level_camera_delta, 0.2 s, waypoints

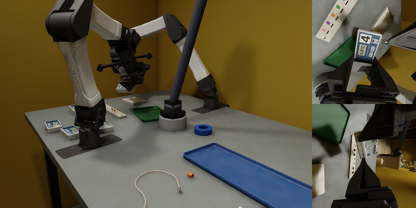R -136 200 1148, -27 57 -78, -28 -82 -50, 0. L -109 223 1081, 28 82 50, 29 -56 77, 50. Camera 346, 0 27 96, 100 1 0

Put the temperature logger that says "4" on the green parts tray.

R497504497503500499500 L500501499499497499490
